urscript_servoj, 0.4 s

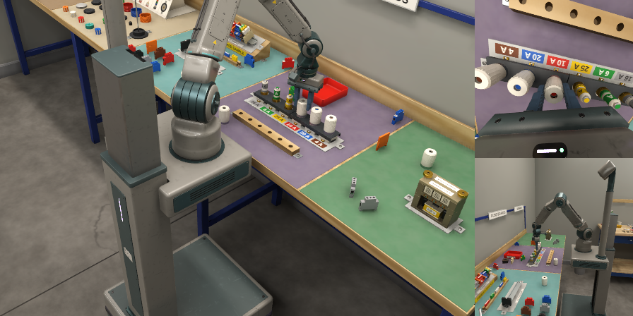R joints -33 37 -43 117 39 41 127, 508 -7 78, 0 0 -100, -31 95 0, 36. Torso joints 530. Base. Camera -608 -948 968, 52 59 -62, 77 -64 3
servoj([-0.5814, 0.6510, -0.7493, 2.0348, 0.6780, 0.7147, 2.2215])
rq_move(171)
set_torso([0.530])
set_base([0.000, 0.000, 0.0000])

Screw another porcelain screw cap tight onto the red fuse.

servoj([-0.6635, 0.7074, -0.8669, 2.0380, 0.7935, 0.7638, 2.6620])
rq_move(189)
set_base([0.000, 0.000, 0.0001])
